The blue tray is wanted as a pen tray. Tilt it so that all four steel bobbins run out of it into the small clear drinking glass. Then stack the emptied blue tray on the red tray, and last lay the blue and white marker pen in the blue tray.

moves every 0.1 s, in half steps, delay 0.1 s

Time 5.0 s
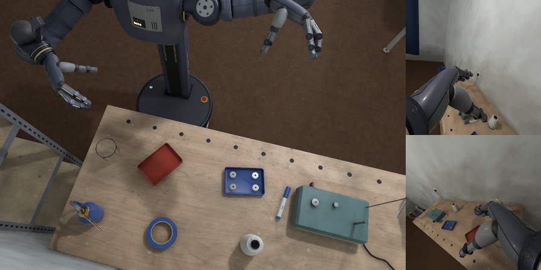C569 R416689362584555497497500400096t515488623i521606624m504606625r487607622l472604602e341728421 L552644362488550414411532532096t515512623i521394624m504394625r487393622l472396602e584681448

hold
Lt500501499i500498499
Lt500508497i500491496m500495498r500498499
Lt499515492i500484491m500490494r500492495l499495497
Lt501520487i500478485m500481487r500485490l499489492
Lt502517486m500481486r500483488l498482484
Lt500510491i500490490m500487490l499487487
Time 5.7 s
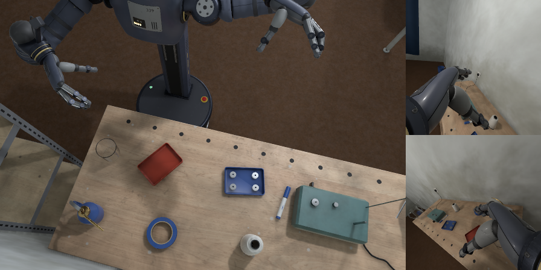C569 R416689362584555497497500400096t515488623i521606624m504606625r487607622l472604602e341728421 L552644362488550414411532532096t515526616i521381618m504384619r487385617l471391599e584681448

R500500500 Lt499505494i500495494m500493494r500492494
Lt499501498r500494495l499495494
Lt500499500i500501501m500501501r500498498l500498498
L499506498500502500500t500493507i500509507m500510508r500505504l502506507
L500516493503504500500t500491508i500502501m500501500r500505504l502504505
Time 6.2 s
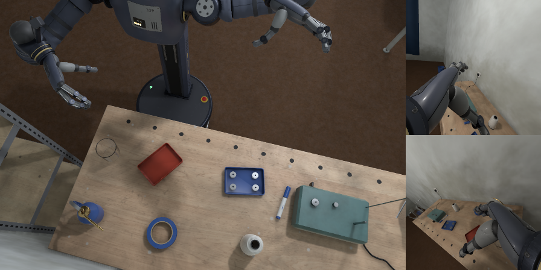C569 R416689362584555497497500400096t515488623i521606624m504606625r487607622l472604602e341728421 L552644362488550414411532532096t515536606i521371607m504370608r487370606l469375584e584681448

L501536484507508500500t500487508i500507503m500504501r500505504l501504504
L498556474510514497500t500499501i500504503m500505504r500504504l501503503e508552477
L496574464512520496500t500501500i500502503m500503504r500504504e506538515
L496588461515522497500i500500502m500503504
L497596462518524497500t500499500i500502502m500502502l500501501
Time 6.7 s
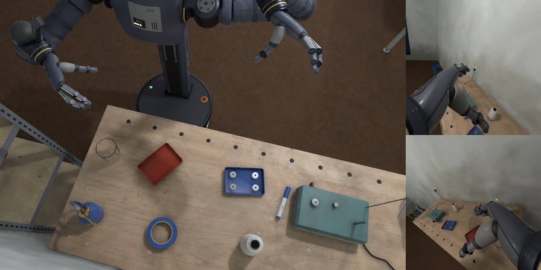C569 R416689362584555497497500400096t515488623i521606624m504606625r487607622l472604602e341728421 L551656356480556420415531543096t515527614i521379614m504378615r487378613l472382592e586690446

L497598462518524497500t500497502i500502501m500502501
L496600458516524495500t500486506i500510504m500506502
L497600455517526493500t499500500i500501501m500501500
L499600454517526493500t500502499
L498600457517524493500
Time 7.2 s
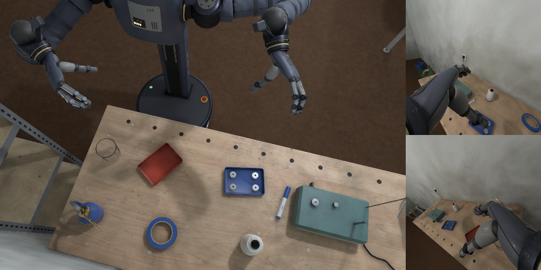C569 R416689362584555497497500400096t515488623i521606624m504606625r487607622l472604602e341728421 L550683345465569436430526566096t515519618i521385617m504382617r487380614l472383593e586691456

L496598458514524492500t500503499
L495598456513524491500
L495598456515524489500
L495600456515524489500
L495600456513524488500
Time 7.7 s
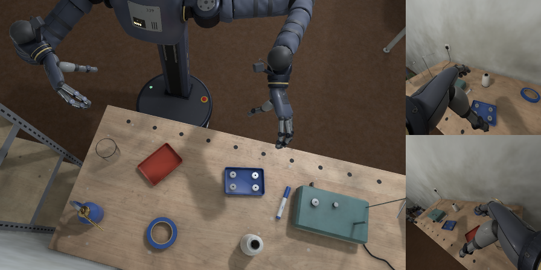C569 R416689362584555497497500400096t515488623i521606624m504606625r487607622l472604602e341728421 L548710334459580456449520584096t515525616i521381616m504381617r487380614l472383593e586691450

L495598456512524489500
L494598458511524487500
L494598458511524487500
L492598456511524487500
L492598456509524486500
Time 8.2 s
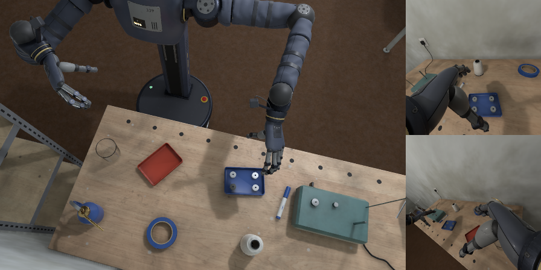C569 R416689362584555497497500400096t515488623i521606624m504606625r487607622l472604602e341728421 L547738323460588476473513595096t515526616i521381616m504381617r487380614l472383593e585696434

L493598460508524484500
L494598465508522484500
L495588474507520485500
L497578482505518489500
L498558491504512492500e487514475
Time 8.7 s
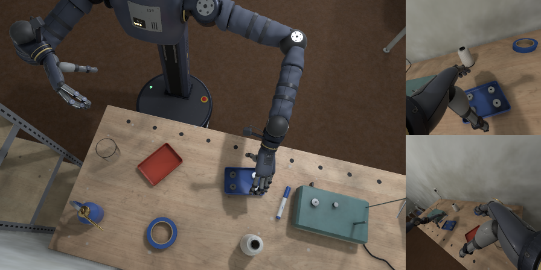C569 R416689362584555497497500400096t515488623i521606624m504606625r487607622l472604602e341728421 L545765313468595492496507600096t515526616i521381616m504381617r487380614l472383593e580707418

L499538496501506494500e492504486
L500516497499504496500e496502495
Le498506497
L500500500500500500500
hold
